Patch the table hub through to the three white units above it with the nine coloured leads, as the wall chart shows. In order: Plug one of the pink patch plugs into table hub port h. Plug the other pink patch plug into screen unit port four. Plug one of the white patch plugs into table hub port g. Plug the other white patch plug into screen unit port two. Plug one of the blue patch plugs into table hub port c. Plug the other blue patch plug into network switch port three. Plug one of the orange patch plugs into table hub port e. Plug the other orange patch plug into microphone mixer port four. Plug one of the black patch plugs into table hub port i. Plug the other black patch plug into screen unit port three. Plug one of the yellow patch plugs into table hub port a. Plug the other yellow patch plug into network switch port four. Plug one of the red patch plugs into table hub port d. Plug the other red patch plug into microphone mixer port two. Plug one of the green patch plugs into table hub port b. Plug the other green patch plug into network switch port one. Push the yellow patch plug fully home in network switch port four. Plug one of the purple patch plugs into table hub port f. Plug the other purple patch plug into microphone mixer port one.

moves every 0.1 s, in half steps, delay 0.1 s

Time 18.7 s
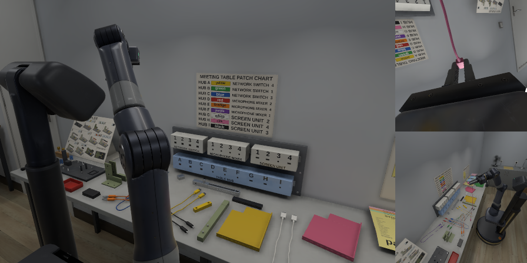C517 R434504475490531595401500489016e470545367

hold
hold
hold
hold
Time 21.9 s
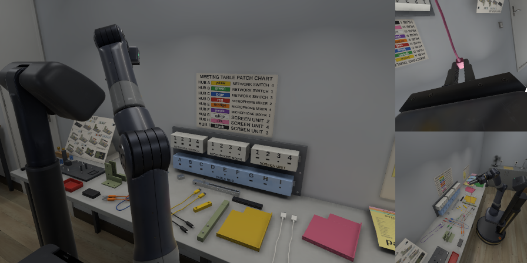C517 R434504475490531595401500489016e470545367

hold
hold
hold
hold
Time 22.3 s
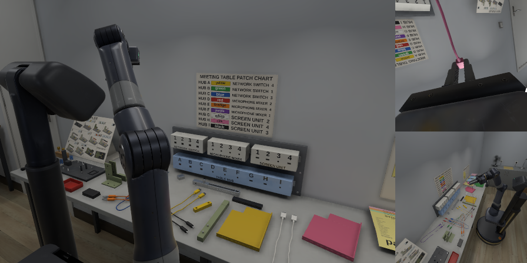C517 R434504475490531595401500489016e470545367

hold
hold
hold
hold
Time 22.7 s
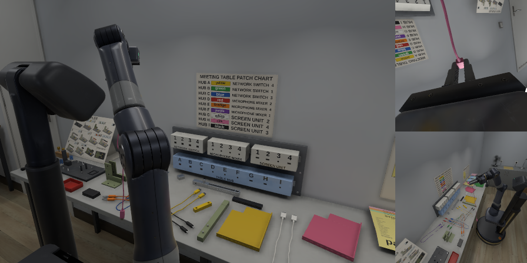C517 R434504475490531595401500489016e470545367

hold
hold
hold
hold
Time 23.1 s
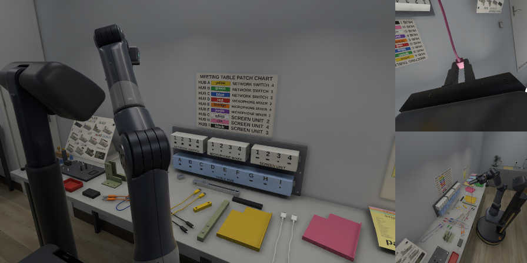C517 R434504475490531595401500489016e470545367

hold
hold
hold
hold
